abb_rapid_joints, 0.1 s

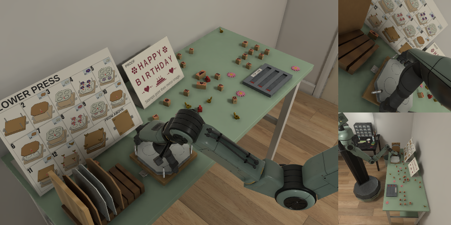R joints -79 26 100 -23 -94 20, 264 592 38, 10 -7 -99, 66 75 1, 115, tips 21 -26 140, 27 137 142, 6 137 143, -16 135 140. Torso joints 535. Base. Camera -359 512 823, 72 4 -69, 5 -100 -1
MoveAbsJ [-79.2,25.8,99.7,-22.9,-93.7,20.1], vmax, fine, tool0;
g_MoveTo 115.2;
Set_thumb [21.0,-26.3,139.6];
Set_index [27.2,137.3,142.2];
Set_middle [5.8,137.5,143.4];
Set_ring [-15.9,134.7,140.2];
Set_torso [534.9];
Set_base [0.0,0.0,0.0];

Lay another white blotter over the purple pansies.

MoveAbsJ [-79.2,25.2,99.2,-22.9,-92.4,20.6], vmax, fine, tool0;
Set_thumb [18.0,-24.3,140.6];
Set_index [27.2,127.3,146.2];
Set_middle [5.8,133.5,144.4];
Set_ring [-15.9,134.1,140.2];
